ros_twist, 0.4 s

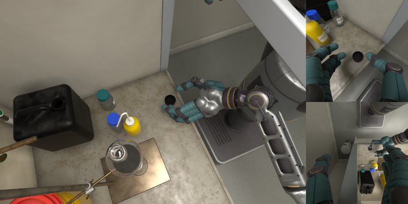R 445 -328 1421, 0 0 -100, 0 100 0, 202, tips 0 -119 232, 37 116 235, 0 116 235, -37 116 235. L 572 -123 983, 58 -55 -61, -71 -71 -3, 78, tips 0 49 232, 37 -80 235, 0 -57 234, -37 -80 235. Camera 796 168 1786, -13 -36 -93, -93 37 -2

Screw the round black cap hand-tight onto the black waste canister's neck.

right_twist: {linear: {x: 0.000, y: 0.000, z: 0.000}, angular: {x: 0.00, y: 0.00, z: 0.00}}
right_gripper: {position: 0.202}
right_thumb: {thumb_x: 0.000, thumb_y: 0.000, thumb_z: 0.000}
right_index: {index_x: 0.000, index_y: 0.000, index_z: 0.000}
right_middle: {middle_x: 0.000, middle_y: 0.000, middle_z: 0.000}
right_ring: {ring_x: 0.000, ring_y: 0.000, ring_z: 0.000}
left_twist: {linear: {x: 0.012, y: -0.013, z: -0.028}, angular: {x: 0.00, y: 0.00, z: 0.00}}
left_gripper: {position: 0.078}
left_thumb: {thumb_x: 0.000, thumb_y: 0.000, thumb_z: 0.000}
left_index: {index_x: 0.000, index_y: -0.047, index_z: -0.008}
left_middle: {middle_x: 0.000, middle_y: 0.000, middle_z: 0.000}
left_ring: {ring_x: 0.000, ring_y: -0.047, ring_z: -0.008}
